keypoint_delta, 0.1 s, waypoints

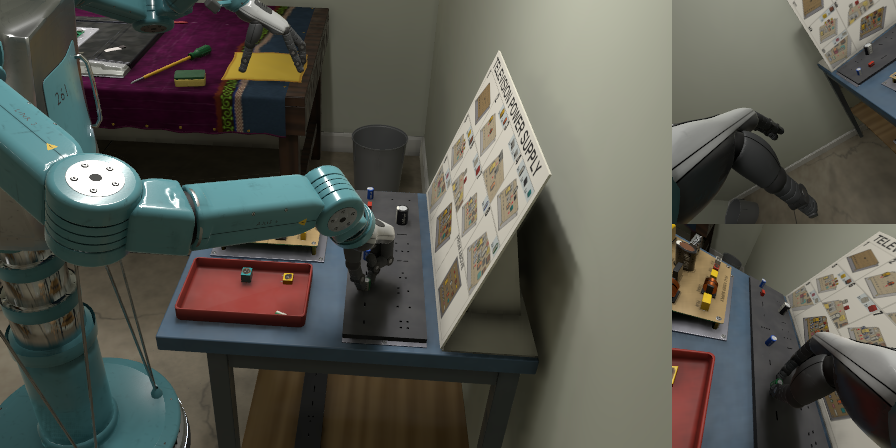R 60 625 777, 0 100 0, 67 0 74, 1, tips 15 35 124, 16 58 125, 7 43 72. L -122 485 1293, 0 100 0, -99 0 -11, 96, tips 15 12 123, 21 -106 124, 4 -106 125. Base. Camera 654, 1 56 83, 100 -2 0

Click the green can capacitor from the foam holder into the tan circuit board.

R500470500503500503497500497t501510497i501490497m500500496 L500500500 B500500500
